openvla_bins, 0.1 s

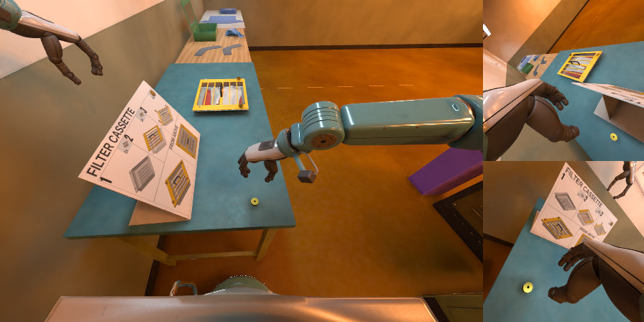R 45 41 464, -1 64 77, -92 -29 24, 47, tips 15 16 124, 24 78 126, 7 77 125. L -432 -240 447, 0 65 76, -30 73 -62, 46, tips 16 -16 124, 24 -78 126, 6 -77 125. Base. Head 0 50. Camera 520, 0 -64 -77

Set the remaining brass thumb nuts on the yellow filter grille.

128 128 128 128 128 128 124 128 128 128 128 128 128 128 128 128 128 128 128 128 128 128 123 128 128 128 128 128 128 128 128 128 128 131 127 128 128
